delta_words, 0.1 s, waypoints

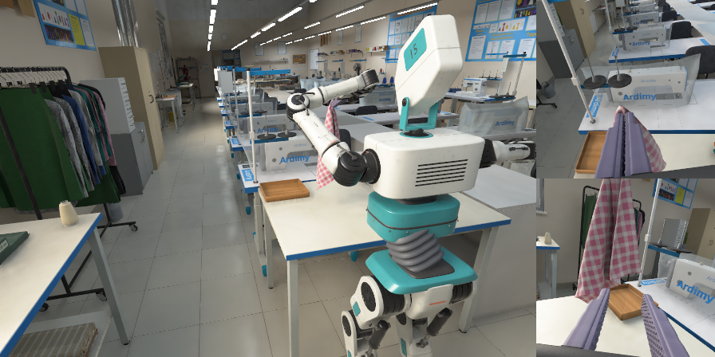R 506 461 1380, -90 13 41, 41 -1 91, 45. L 302 198 1393, -31 45 84, 94 0 35, 2. Base. Camera 743, -2 37 93, 100 5 0

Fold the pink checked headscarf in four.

R left 1 up 1 near 1 ccw 3 tipright 1 L left 1 away 2 cw 7 open 1 B500500500
